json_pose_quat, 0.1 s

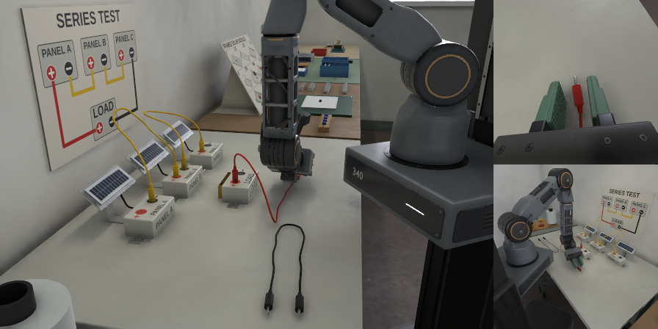R 219 -245 34, -55 -66 -51, -77 64 1, 30. Base. Camera 677 650 427, -32 -88 -36, -94 35 -1
{"arm": {"position": [0.219, -0.245, 0.034], "rotation": [0.448, 0.373, -0.786, 0.206], "gripper": 0.030}, "base": [0.000, 0.000, 0.000]}

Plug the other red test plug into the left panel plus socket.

{"arm": {"position": [0.218, -0.246, 0.022], "rotation": [0.446, 0.369, -0.789, 0.206]}}
